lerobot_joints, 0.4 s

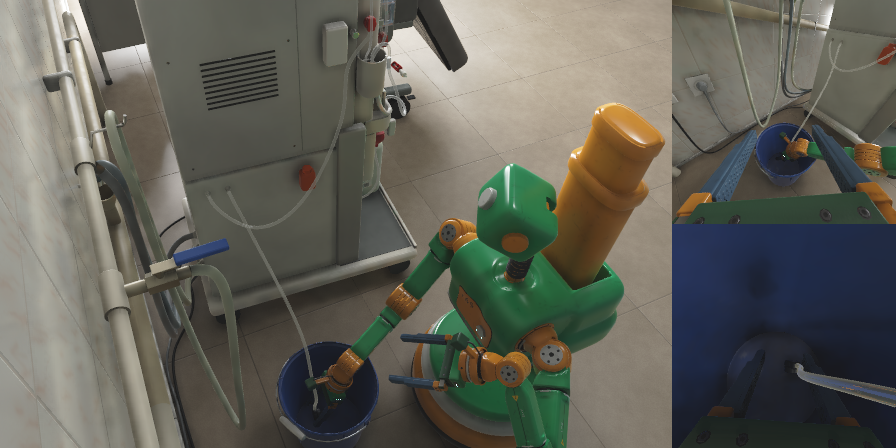R joints 36 -4 -29 37 2 -48 -146, 489 -94 72, 44 0 -90, -9 -99 -4, 54. L joints 69 54 -22 143 85 -80 -134, 351 58 528, 62 -64 -45, -66 -74 13, 80. Torso joints 166. Camera 714 539 1606, -27 -60 -75, -92 40 1
{"right_j1.pos": 36.2, "right_j2.pos": -4.0, "right_j3.pos": -28.8, "right_j4.pos": 37.3, "right_j5.pos": 1.6, "right_j6.pos": -48.1, "right_j7.pos": -146.1, "right_grip.pos": 68, "left_j1.pos": 69.4, "left_j2.pos": 53.7, "left_j3.pos": -22.0, "left_j4.pos": 142.8, "left_j5.pos": 84.6, "left_j6.pos": -80.4, "left_j7.pos": -134.4, "left_grip.pos": 100, "t1.pos": 166.3}

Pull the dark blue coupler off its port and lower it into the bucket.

{"right_j1.pos": 31.4, "right_j2.pos": -0.2, "right_j3.pos": -26.8, "right_j4.pos": 63.7, "right_j5.pos": 2.1, "right_j6.pos": -68.5, "right_j7.pos": -148.2, "right_grip.pos": 68, "left_j1.pos": 69.6, "left_j2.pos": 53.7, "left_j3.pos": -22.1, "left_j4.pos": 142.7, "left_j5.pos": 84.7, "left_j6.pos": -80.5, "left_j7.pos": -134.4, "left_grip.pos": 100, "t1.pos": 165.7}
